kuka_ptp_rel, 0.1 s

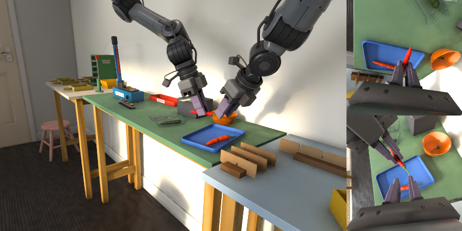R joints 65 44 -121 97 -13 0 -132, 377 -115 95, 7 59 -80, 99 -11 1, 24. L joints 51 20 -103 94 -34 -43 67, 372 -29 83, 28 -28 -92, 92 34 18, 13. Torso joints 593. Base. Camera -158 -547 276, 59 76 -28, 79 -61 1

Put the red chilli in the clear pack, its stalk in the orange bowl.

R: PTP_REL {A1 -0.19, A2 -0.40, A3 0.15, A4 -0.01, A5 -0.02, A6 -0.32, A7 0.53}
L: PTP_REL {A1 1.38, A2 0.66, A3 -1.40, A4 0.73, A5 0.58, A6 1.71, A7 -3.21}
L: GRIP(10.5)
